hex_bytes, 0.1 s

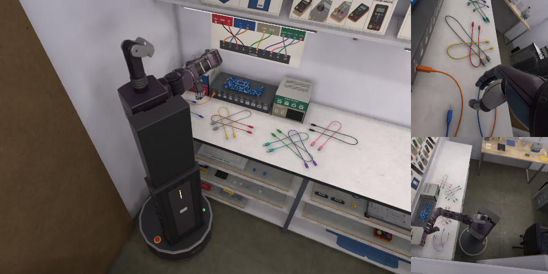R -78 1220 1407, -14 98 12, 51 17 -84, 30, tips 13 18 105, 18 60 105, 4 61 105, -11 62 102, -23 63 92. Base. Camera 2125, -2 76 65, 100 3 0

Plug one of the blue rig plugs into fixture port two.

78D85A8157BE81B9F39FB800800800800800800800800800800800800800800800800800800
